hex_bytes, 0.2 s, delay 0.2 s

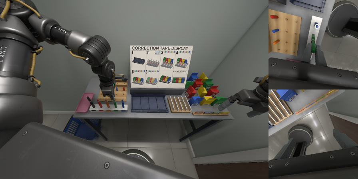R 478 387 198, 0 100 0, 96 0 -27, 110. L -129 435 317, 0 100 0, -1 0 -100, 13. Camera 597, 0 76 65, 100 0 0

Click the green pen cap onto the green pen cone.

8008008008008008000007FE7FA838800800800FFF
